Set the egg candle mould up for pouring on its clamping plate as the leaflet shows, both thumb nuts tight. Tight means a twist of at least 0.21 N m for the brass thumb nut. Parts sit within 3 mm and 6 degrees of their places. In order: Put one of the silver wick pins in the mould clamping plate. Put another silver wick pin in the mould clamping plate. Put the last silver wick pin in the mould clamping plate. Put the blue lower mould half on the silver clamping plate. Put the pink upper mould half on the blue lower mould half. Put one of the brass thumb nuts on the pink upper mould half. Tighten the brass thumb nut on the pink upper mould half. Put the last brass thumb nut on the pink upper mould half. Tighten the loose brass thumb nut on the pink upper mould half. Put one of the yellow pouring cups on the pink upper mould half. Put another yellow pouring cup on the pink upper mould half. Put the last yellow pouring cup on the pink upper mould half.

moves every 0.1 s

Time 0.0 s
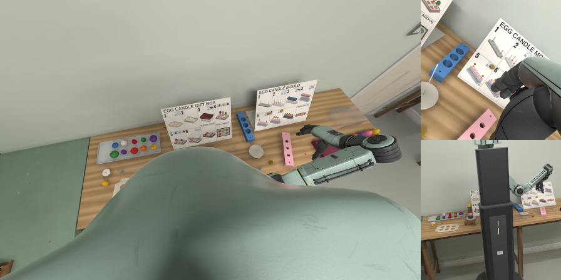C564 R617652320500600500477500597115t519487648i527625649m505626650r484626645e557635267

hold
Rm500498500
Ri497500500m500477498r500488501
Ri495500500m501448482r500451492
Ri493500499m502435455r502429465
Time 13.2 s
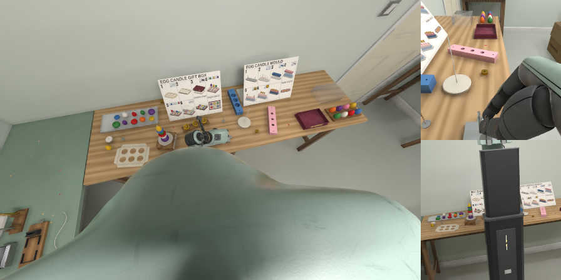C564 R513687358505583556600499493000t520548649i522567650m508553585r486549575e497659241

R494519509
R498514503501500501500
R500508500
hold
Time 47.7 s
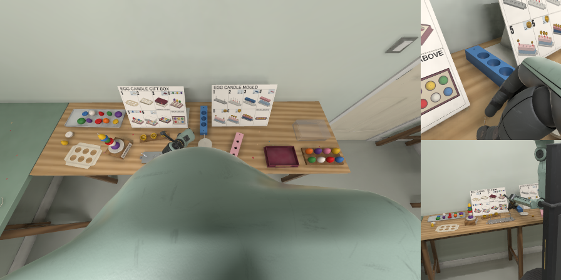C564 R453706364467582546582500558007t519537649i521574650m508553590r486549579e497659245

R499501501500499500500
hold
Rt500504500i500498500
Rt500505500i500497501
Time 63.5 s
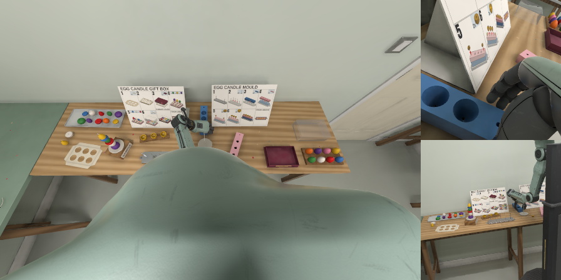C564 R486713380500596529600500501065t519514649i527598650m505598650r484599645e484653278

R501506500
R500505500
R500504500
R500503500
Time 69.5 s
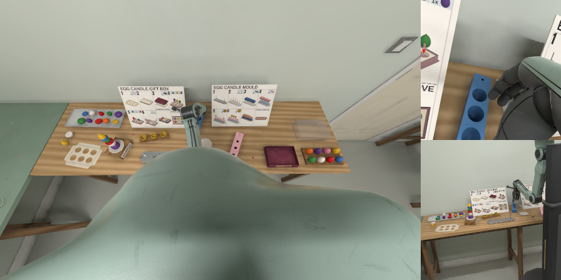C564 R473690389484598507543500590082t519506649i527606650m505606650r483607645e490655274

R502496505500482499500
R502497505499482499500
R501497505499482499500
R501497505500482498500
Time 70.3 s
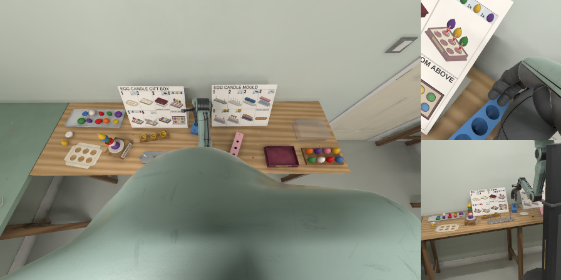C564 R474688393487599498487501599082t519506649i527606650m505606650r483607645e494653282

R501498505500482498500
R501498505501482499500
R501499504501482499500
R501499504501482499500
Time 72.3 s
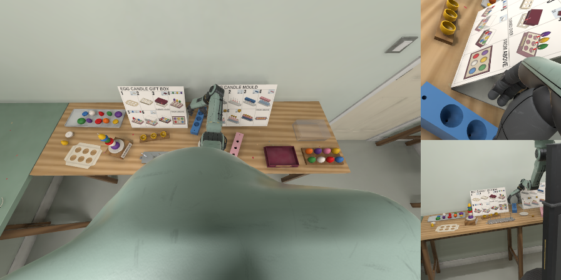C564 R476702401500600499403500526082t519506649i527606650m505606650r483607645e501634313

hold
R500505500t500501500i500499500m500499500r500499500
R499512500501500500500t500505500i500496500m500495500r500495500
R499518501
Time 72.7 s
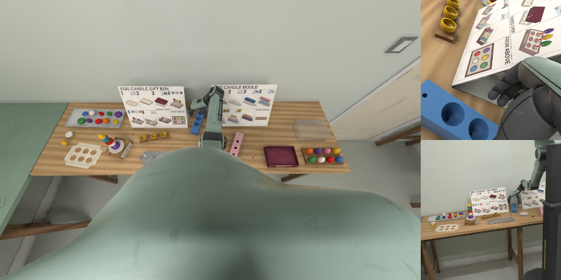C564 R476704401500600500404500526079t519507649i527605650m505605650r483606645e501634313

R500522501i500495500m500495500r500495500
R500522500i500499500m500499500
R500520500501499499500t500510500i500495500m500497500
R500514500t500502500i500498500m500499500
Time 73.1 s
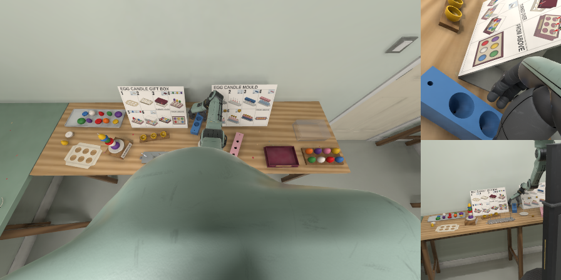C564 R476714401500600500403500526070t520512649i527601650m505601650r483601645e501631316

R500509500t500506500i500496500m500497500
R500505500t500497500i501501500m499500500
hold
Rm500501500
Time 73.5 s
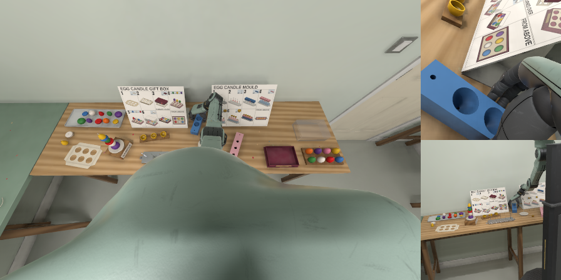C564 R476717401501600501403501525067t519514649i528600650m505599650r483601645e501630317

Rt500501500i500498500m500498500r500498500
Rt500506500i500494500m500494500r500495500
Rt500509500i500491500m500491500r500492500
Rt500511500i500489500m500489500r500490500
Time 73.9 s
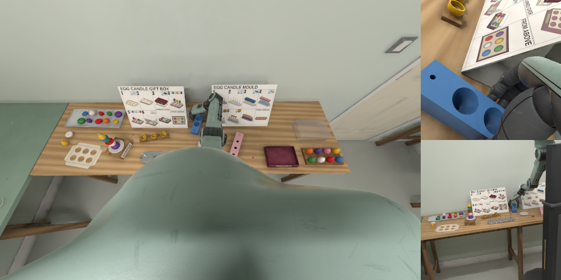C564 R476717401501600501403501525054t520520649i528593650m505593650r483595646e501630317

Rt500510500i500489500m500489500r500489500
Rt500499500i500496500m500496500
Rt501508498i499496499m500498499r500499500
Rt501520496i499492498m501497498r501498499
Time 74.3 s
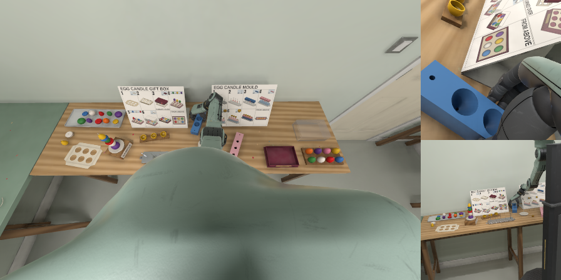C564 R476717401501600501403501525050t520519649i527589650m505589650r483588646e501630317

Rt502529494i499488497m501495498r501497499
Rt501526495r500497499
R500499500t501527494i500485497m500491498
R500497500
R500494500
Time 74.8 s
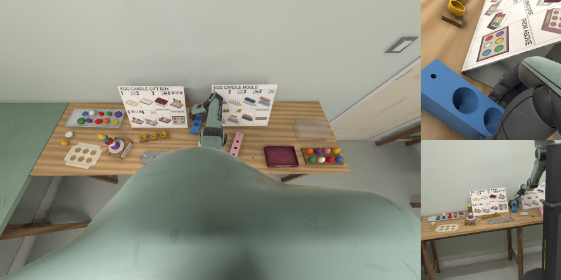C564 R476717401501600500403501525048t520522649i527589650m505589650r483589645e501630317

R500490500
R500487500
R500483500
R500483500
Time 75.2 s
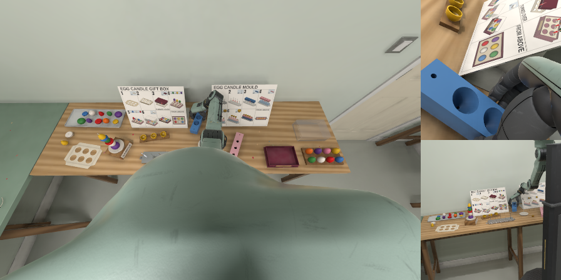C564 R476711401501600501403500525048t520522649i527589650m505589650r483589645e501632315

R500490500
hold
hold
R500498500
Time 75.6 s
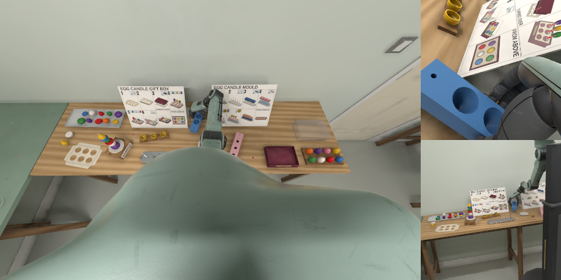C564 R476709401501600501403501525048t520522649i527589650m505589650r483589645e501633314

R500497499
R500492497500501500500
R500486495
R501481490500503500500t500527494
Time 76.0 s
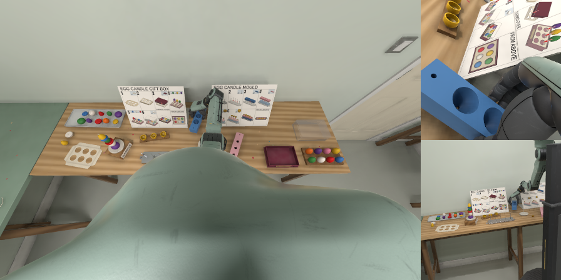C564 R476706400501600500404501526048t520522649i527589650m505589650r483589645e501635312

R500479484500505500500
R497480478501506500500
R495479475501507500500
R493480473500508500500
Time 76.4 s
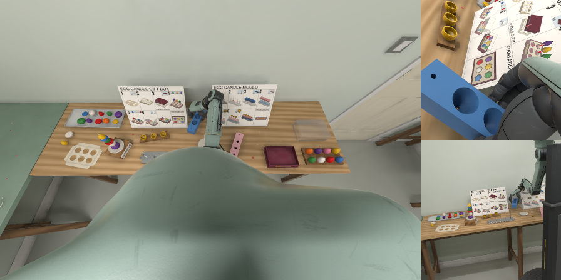C564 R475697391501600502406500535048t520522649i527589650m505589650r483589645e499644298

R488480472499510500500
R484481469499511500500
R480482467500513500500
R475482464500516501500
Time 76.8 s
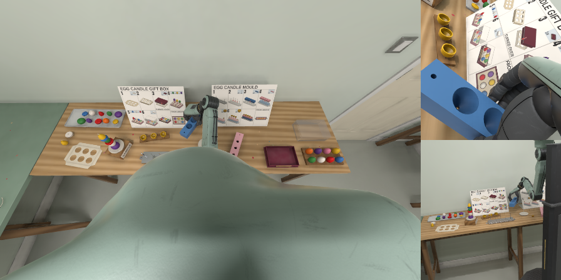C564 R469689377501600502414500551048t520522649i527589650m505589650r483589645e496652282

R471483464499518501500
R469486466499518500500
R468488468499518500500t499527494r501497500
R468490470499518501500
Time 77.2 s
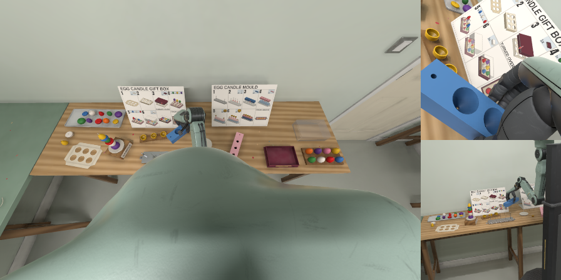C564 R456683362501600501432500573048t520522649i527589650m505589650r483589645e493657264

R467491470500518501500
R467492470500518501500
R468492471499518501500
R468494472499517501500
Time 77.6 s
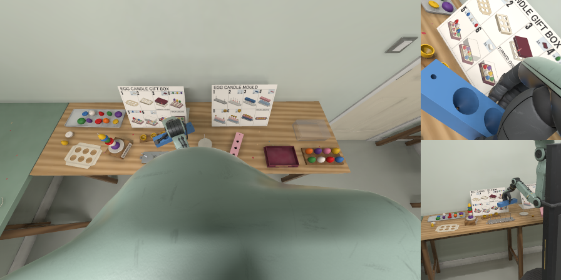C564 R441680349501600500455500589048t519522649i527589650m505589650r484589646e492658254

R468496473500517501500
R468497473500517500500
R468500473499517500500
R469504474499516501500
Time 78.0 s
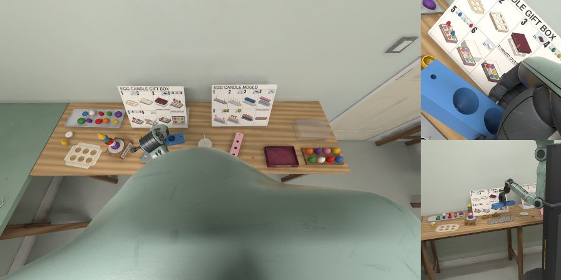C564 R427679337500600500481500598048t519522649i527589650m505589650r484589646e491658252

R473509477499514501500
R479514483499511501500
R486518488499508500500
R493517494
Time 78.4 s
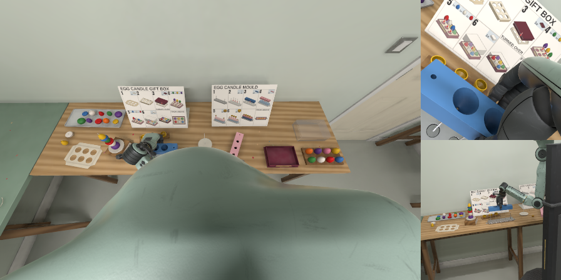C564 R417686329500600500499500600048t519522649i527589650m505589650r484589646e488658252

R498512498500501501500
R500505499500500501500
hold
hold
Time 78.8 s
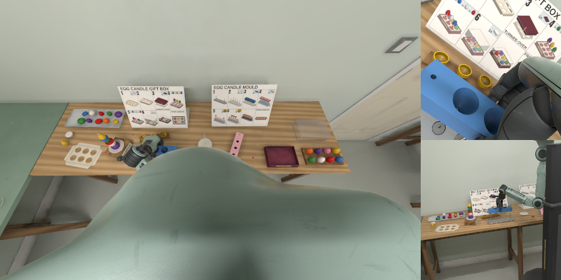C564 R416689328499600500500500600048t519522649i527589650m505589650r484589646e489658251

hold
R500499500500500499500
R500501500500499498500
R500503500499498497500t501526494i500485497r500496499
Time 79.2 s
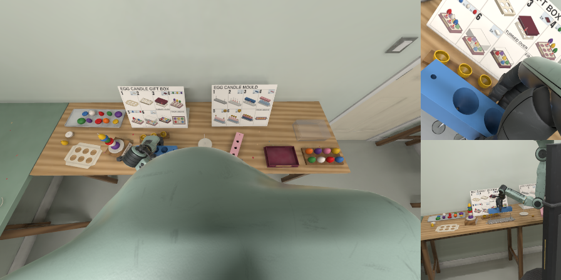C564 R416690328501600499498501600048t519522649i527589650m505589650r484589646e488658252

R501504500
R501504500
R501504500
R500504500
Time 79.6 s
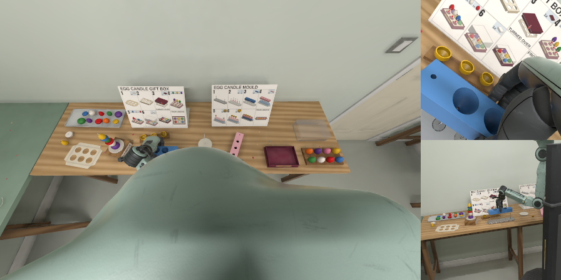C564 R417692328503600499498501600048t519522649i527589650m505589650r484589646e488658252

R500504500
R500504499
R500504499
R500504500
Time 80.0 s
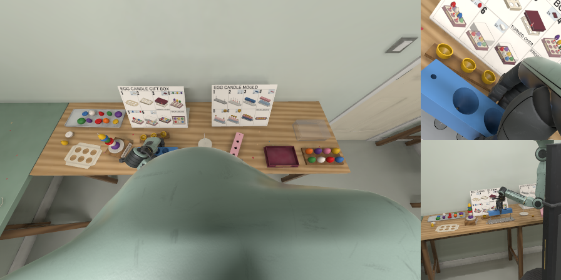C564 R417695328503600499498501600048t519522649i527589650m505589650r484589646e489658251

R500504500
R500504500
R500504500
R501504500
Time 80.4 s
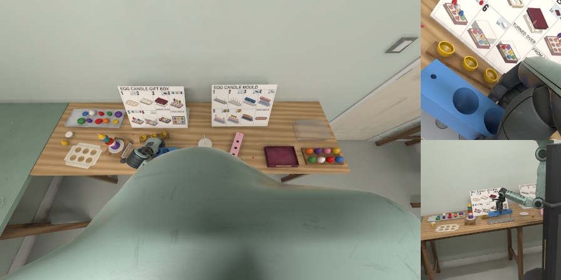C564 R417698328503600499498501600048t519522649i527589650m505589650r484589646e489658251

R501504500
R500504500
R500504500
R500504500
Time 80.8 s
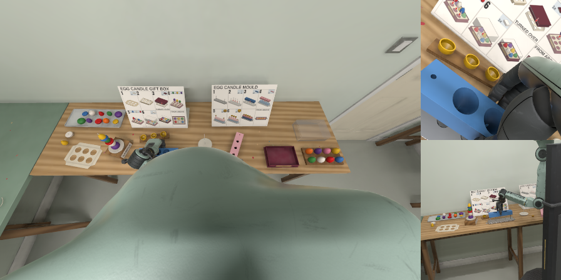C564 R417700328502600499498501600048t519522649i527589650m505589650r484589646e490658251

R500504499
R500504499
R500503500
R501503500
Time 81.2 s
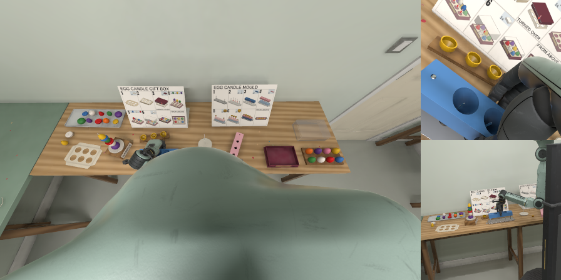C564 R417702328502600499498501600048t519522649i527589650m505589650r484589646e490658251

R501504500
R500505500
R500504500
R500504500
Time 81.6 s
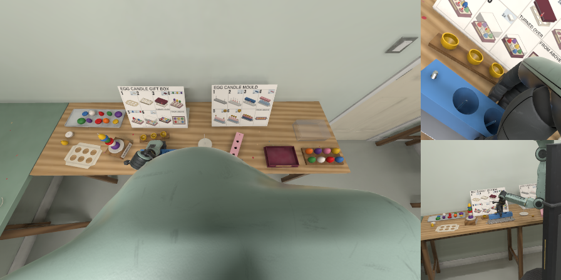C564 R417705328503600499498501600048t519522649i527589650m505589650r484589646e490659250

R500504500
R500504500
R501504499
R501504499
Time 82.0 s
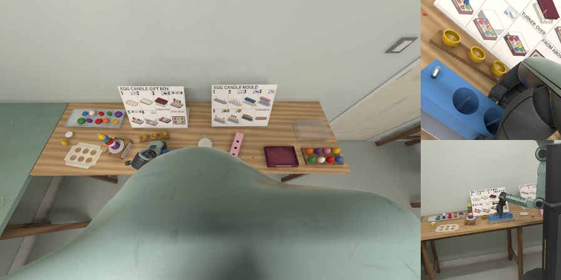C564 R417707328503600499498501600048t519522649i527589650m505589650r484589646e491659250

R500504500
R500504500
R500504500
R500504500
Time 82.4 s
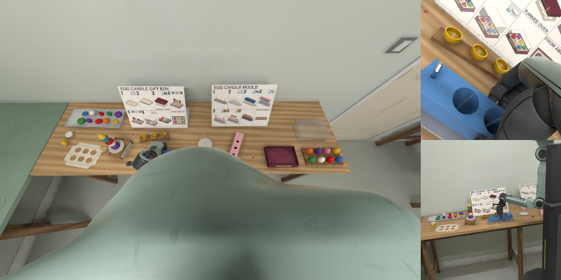C564 R417710328503600499498501600048t519522649i527589650m505589650r484589646e491659250

R500504500
R500503500
R500503500
R500504500t502526494m500491497r499497499
